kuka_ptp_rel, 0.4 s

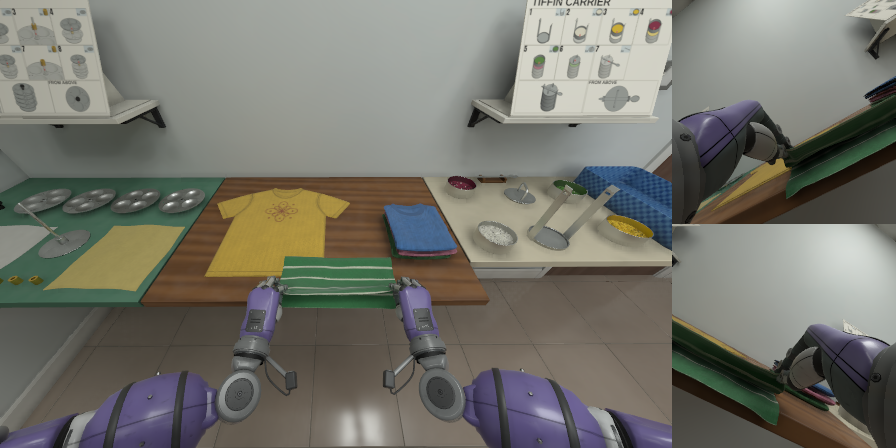R joints 47 50 -80 112 -70 -68 118, 469 -145 845, 81 9 -57, 58 0 82, 0, tips 14 45 123, 22 50 126, 4 47 125, -13 47 121. L joints 44 48 -78 112 -70 -69 115, 467 133 844, 82 -8 -57, -58 -1 -82, 0, tips 10 -47 123, 22 -49 125, 2 -53 126, -13 -47 122. Torso joints 441. Base. Head 0 42. Camera 166 0 1331, 74 0 -67, 0 -100 0

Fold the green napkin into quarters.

R: PTP_REL {A1 -2.20, A2 -1.39, A3 -1.17, A4 -3.21, A5 -5.99, A6 -2.77, A7 3.48}
L: PTP_REL {A1 -1.90, A2 -1.21, A3 -1.38, A4 -3.26, A5 -5.90, A6 -2.54, A7 3.62}
